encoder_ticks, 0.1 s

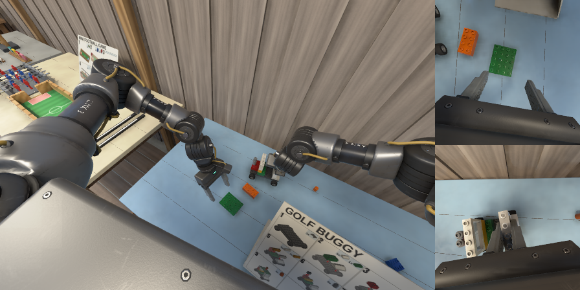R joints 79 7 -109 87 -60 -38 -18, 588 -41 90, 50 4 -86, 8 -100 0, 15. L joints 83 35 -121 113 -39 -3 -128, 390 142 80, -14 -41 -90, -94 33 0, 74. Torso joints 767. Base. Camera 119 31 717, 58 25 -77, 40 -92 0
2951,2123,807,3035,1365,1611,1844,15,2992,2447,677,3339,1609,2014,590,74,767,0,0,2048

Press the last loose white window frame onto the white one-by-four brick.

2943,2123,801,3021,1381,1613,1827,0,2992,2446,677,3335,1608,2018,589,74,766,0,0,2048
